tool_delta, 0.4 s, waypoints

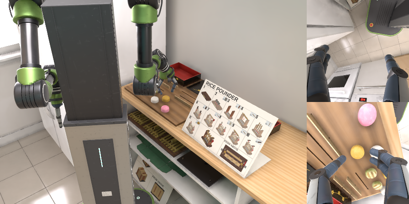R 59 895 1451, -2 100 -1, -97 -2 -25, 55, tips 0 -37 145, 12 35 146, -12 35 147. L -490 864 1194, -3 97 25, 12 25 -96, 126, tips 0 75 145, 12 -74 147, -12 -74 147. Base. Camera 987, -1 56 83, 100 2 0

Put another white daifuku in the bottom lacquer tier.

R477568523503501455501t500500500i500500500m500500500 L500500500 B500500500
